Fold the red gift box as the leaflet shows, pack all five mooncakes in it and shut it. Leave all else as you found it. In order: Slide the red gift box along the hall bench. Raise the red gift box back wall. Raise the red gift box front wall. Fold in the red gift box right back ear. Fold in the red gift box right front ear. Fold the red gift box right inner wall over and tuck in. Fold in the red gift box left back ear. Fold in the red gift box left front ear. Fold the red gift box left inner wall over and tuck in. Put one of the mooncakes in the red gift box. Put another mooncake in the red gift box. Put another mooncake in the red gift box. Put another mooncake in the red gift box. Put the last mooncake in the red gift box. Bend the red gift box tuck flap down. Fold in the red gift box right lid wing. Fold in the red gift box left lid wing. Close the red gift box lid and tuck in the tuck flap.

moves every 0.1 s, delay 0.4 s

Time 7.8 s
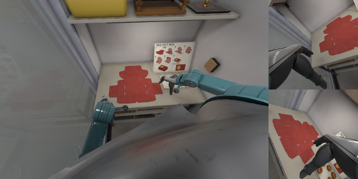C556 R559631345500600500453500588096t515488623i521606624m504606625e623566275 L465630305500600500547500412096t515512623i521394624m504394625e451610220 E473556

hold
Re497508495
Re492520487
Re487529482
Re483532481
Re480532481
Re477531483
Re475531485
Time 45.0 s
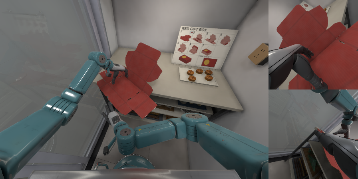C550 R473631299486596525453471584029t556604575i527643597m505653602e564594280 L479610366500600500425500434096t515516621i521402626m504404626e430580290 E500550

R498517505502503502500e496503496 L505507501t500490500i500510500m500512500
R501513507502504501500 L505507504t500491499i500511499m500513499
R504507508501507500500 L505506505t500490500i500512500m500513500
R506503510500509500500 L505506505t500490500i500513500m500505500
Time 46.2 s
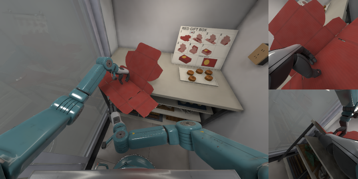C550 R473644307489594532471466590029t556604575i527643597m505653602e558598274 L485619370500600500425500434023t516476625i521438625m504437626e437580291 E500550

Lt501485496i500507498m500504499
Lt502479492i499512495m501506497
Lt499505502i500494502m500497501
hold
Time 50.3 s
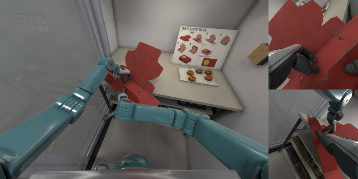C550 R486621319498599511485489598031t556604575i527643597m504657596e562591284 L486621371501600501425501434013t515466624i522438625m504438625e439579292 E500550

R493491481499500500500m499498504 Lt498509502
R506477475498499500500m499498505 Lt499509502
R523473474498498500500m500498504 Li500499500
R541483481498498499500m503498505e533500500 Lt499510502
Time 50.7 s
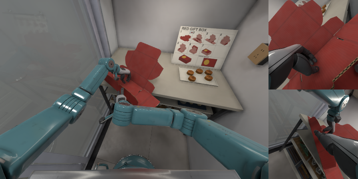C550 R483618314498599511486489598032t556604575i527643597m501659590e560590284 L486621371501600501425501434014t515467624i522438625m504438625e439579292 E500550

R554493488498498499500m504498505e550500496
R560498491498498499500m504498504e560499491 Lt499511502i500499500
R561503494497498499500m502497504e566496485
R560507499497498499500e570490479
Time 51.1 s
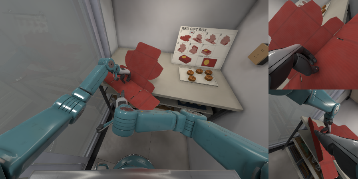C550 R489610304498600509484490598031t556604575i527643597m500656596e560591283 L486621371501600501425501434014t514467624i521438625m504438625e439580292 E500550

R558514505498498499500e571483472 Lt500511502
R555521512498498499500e568477467
R554526517498497499500e562472464
R553527519e553468465
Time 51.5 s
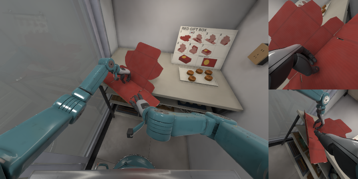C550 R514609300498600507481493598030t556604575i527643597m504654601e584591279 L486621371501600501425501434015t515468624i521437625m504438625e439579292 E500550

R541521515499498500500e536474473 Lt499511502
R520510508e516486487
R505503502 Lt499511502
Lt500511502
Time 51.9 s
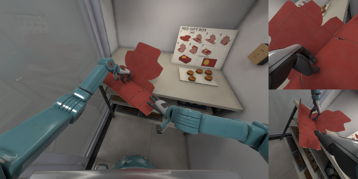C550 R537619305499600504477496597029t556604575i527643597m504653602e612581266 L486621371501600501425501434015t515468624i521437625m504438625e439579292 E500550

Lt499511503
hold
hold
R498501502
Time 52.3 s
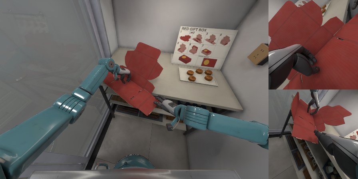C550 R546623308499600503476497597029t556604575i527643597m504653602e622574259 L486621371501600501425501434016t515469624i521437625m504438625e439579292 E500550

hold
Lt499511501
hold
hold
R501512510 L497511498
